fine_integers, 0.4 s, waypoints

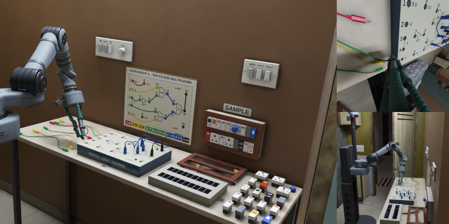R 529 -18 73, -14 -46 -88, 62 -73 28, 15. Base. Camera -688 -1132 682, 84 46 -28, 49 -87 7
52912,-1782,7257,25673,8552,-4011,1459,0,0,0

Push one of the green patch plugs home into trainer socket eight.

53993,-5281,13280,29233,7511,279,0,-1,-5,1
